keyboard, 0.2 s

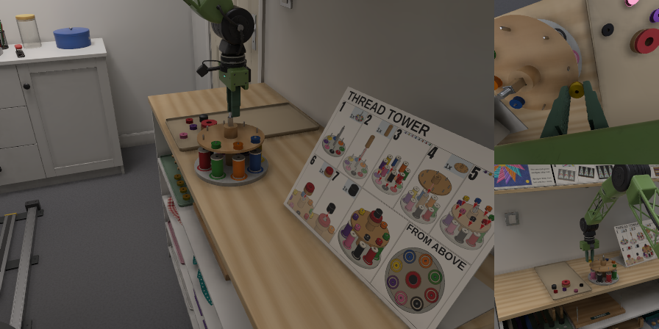R -38 431 1067, 0 100 0, -35 0 94, 24. Base. Camera 1369, 0 48 88, 100 0 0

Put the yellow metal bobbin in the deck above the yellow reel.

> d32 r11 s32 x24
